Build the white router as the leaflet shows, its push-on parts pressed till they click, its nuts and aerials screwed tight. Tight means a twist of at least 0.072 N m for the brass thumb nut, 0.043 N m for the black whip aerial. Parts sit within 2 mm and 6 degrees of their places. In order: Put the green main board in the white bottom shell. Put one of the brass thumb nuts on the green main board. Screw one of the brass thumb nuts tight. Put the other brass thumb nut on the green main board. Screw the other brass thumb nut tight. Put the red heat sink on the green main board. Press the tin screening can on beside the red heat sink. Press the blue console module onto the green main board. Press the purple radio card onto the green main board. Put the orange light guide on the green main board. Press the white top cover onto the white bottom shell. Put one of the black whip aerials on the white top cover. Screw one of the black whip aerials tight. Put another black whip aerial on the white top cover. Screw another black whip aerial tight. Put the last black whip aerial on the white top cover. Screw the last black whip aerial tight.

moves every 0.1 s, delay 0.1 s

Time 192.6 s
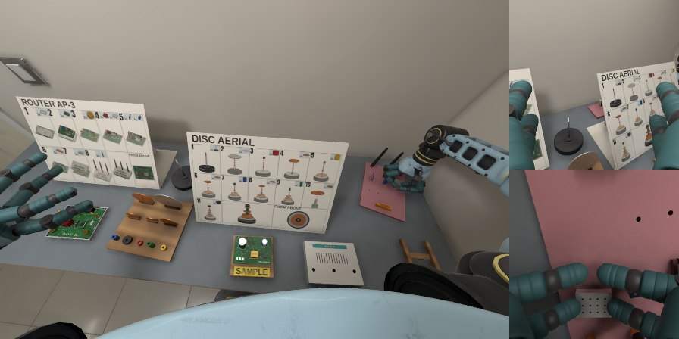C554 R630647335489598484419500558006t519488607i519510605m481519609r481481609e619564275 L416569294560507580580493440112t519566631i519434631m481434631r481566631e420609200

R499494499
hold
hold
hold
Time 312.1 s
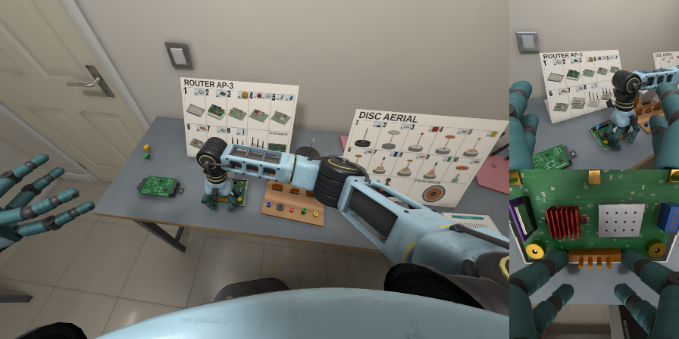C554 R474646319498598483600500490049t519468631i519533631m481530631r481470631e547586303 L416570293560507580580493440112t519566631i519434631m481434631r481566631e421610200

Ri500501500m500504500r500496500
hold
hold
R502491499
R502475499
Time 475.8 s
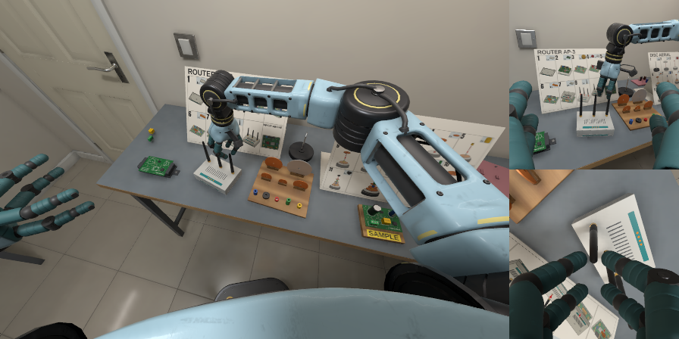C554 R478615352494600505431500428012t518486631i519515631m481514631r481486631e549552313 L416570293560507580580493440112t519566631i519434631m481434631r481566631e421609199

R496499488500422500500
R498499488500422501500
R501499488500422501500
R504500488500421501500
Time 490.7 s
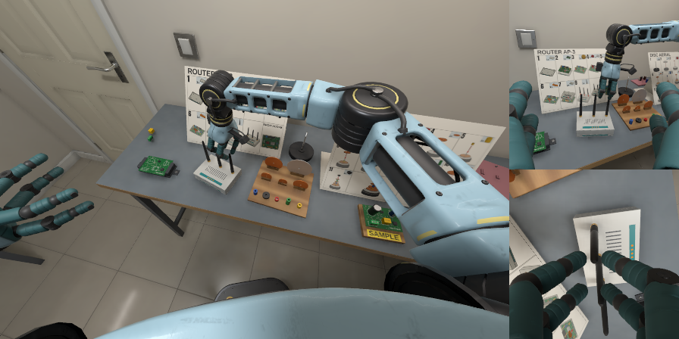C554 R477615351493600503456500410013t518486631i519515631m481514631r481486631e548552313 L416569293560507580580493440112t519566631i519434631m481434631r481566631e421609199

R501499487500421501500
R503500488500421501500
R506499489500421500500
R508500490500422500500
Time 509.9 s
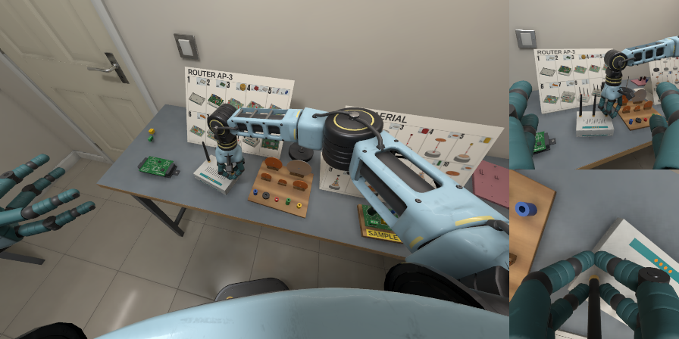C554 R481636344500600492400500491000t519494631i519507631m481512631r481488631e546563312 L416570294560507580580493440112t519566631i519434631m481434631r481566631e421609200

R501503498499503500500
hold
hold
R501503499t500502499i500497498
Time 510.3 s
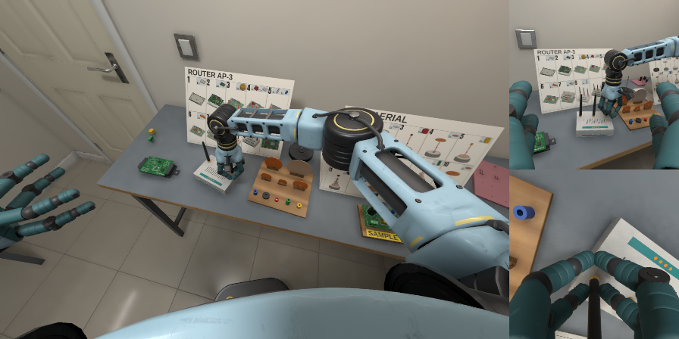C554 R481636344500600492400500493000t519494631i519507631m481512631r481488631e546563312 L416570294560507580580493440112t519566631i519434631m481434631r481566631e421609200

Rt500498500i500501499m500498499r500502499
Rt500490500i500509500m500504499r500496499
Rt500486500i500513501m500508500r500492500
Rt500488500i500512501m500508500r500492500
hold
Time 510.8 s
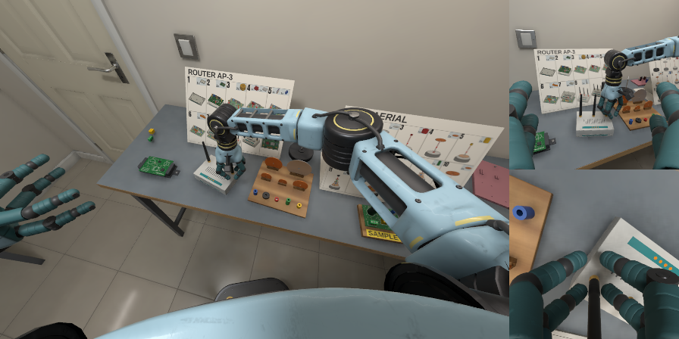C554 R481636345500600492400500493019t519482631i519517631m481518631r481482631e546563312 L416570294560507580580493440112t519566631i519434631m481434631r481566631e421609200

hold
Ri500501500m500501500r500499500
hold
R501500499t500501500
R501494499
R501484499
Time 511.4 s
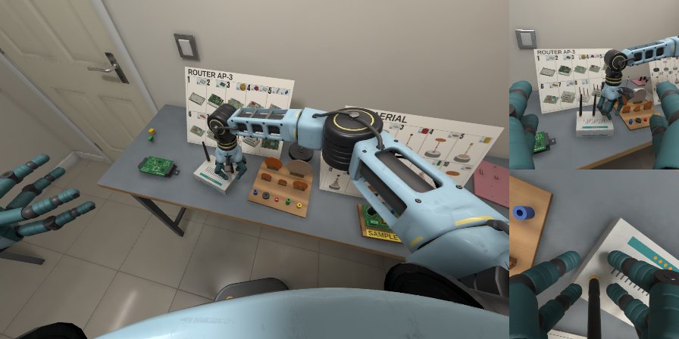C554 R481636344500600492400500493024t519480631i519520631m481520631r481480631e546562312 L416570294560507580580493440112t519566631i519434631m481434631r481566631e421609200

R501471499
R501454499
R502442498
R505435495
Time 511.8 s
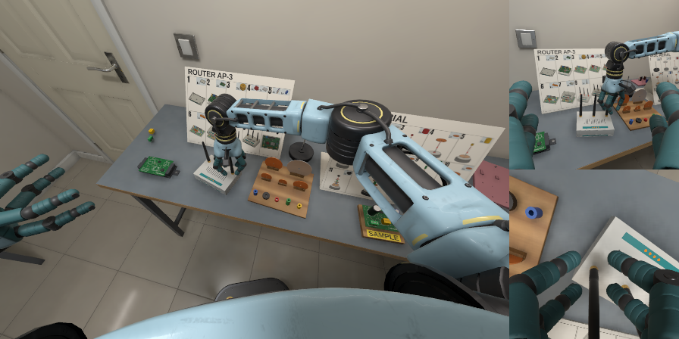C554 R481624344500600492400500494024t519480631i519520631m481520631r481480631e548557313 L416570293560507580580493440112t519566631i519434631m481434631r481566631e422609199

R508434491
R514442483
R519453477
R519466476
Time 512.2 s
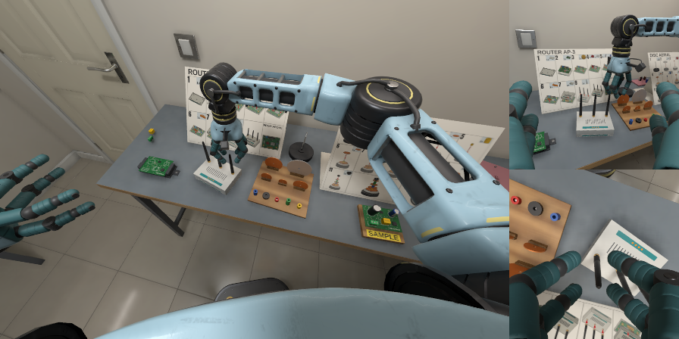C554 R484606340500600492400499494024t519480631i519520631m481520631r481480631e555548314 L416570293560507580580493440112t519566631i519434631m481434631r481566631e422609199

R517477480
R511486487
hold
R503497496
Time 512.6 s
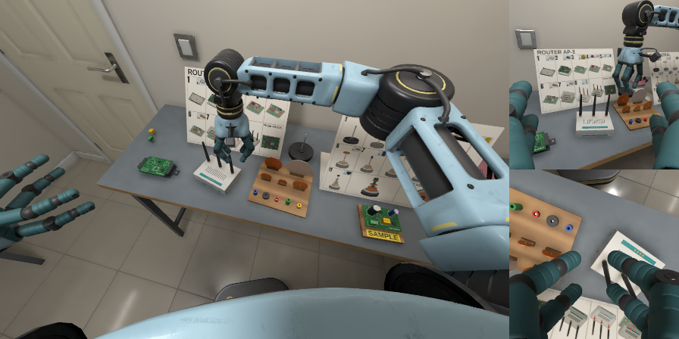C554 R488600336500600492400499494024t519480631i519520631m481520631r481480631e560545314 L416570293560507580580493440112t519566631i519434631m481434631r481566631e421609199

hold
hold
hold
hold
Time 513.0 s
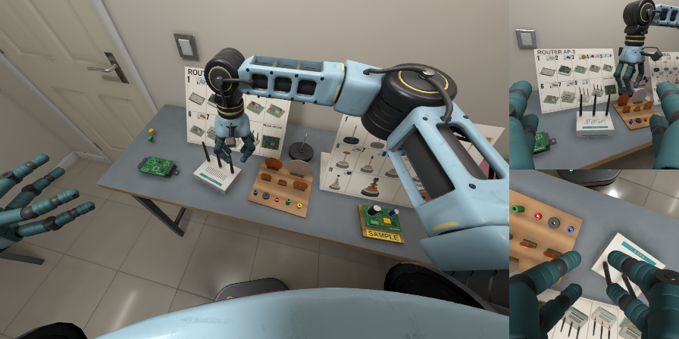C554 R488600335500600492400500494024t519480631i519520631m481520631r481480631e560545314 L416570293560507580580493440112t519566631i519434631m481434631r481566631e421609199

hold
hold
hold
hold
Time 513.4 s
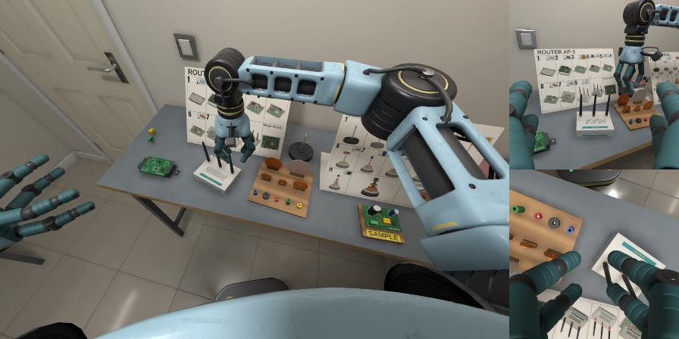C554 R488600335500600491400500494024t519480631i519520631m481520631r481480631e560545314 L416570293560507580580493440112t519566631i519434631m481434631r481566631e421609199

done
